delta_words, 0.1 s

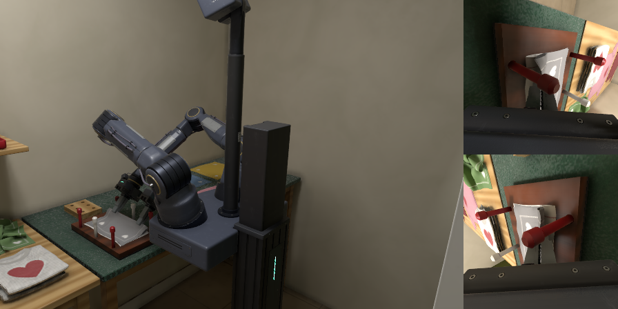R -451 620 1308, -44 71 -55, 44 70 56, 2. L -326 620 1209, -44 71 -55, -44 -71 -55, 2. Base. Camera 680, 1 27 96, 100 -4 0

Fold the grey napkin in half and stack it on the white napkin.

R left 1 tipaway 0 open 2 L left 1 down 1 close 1 B500500500
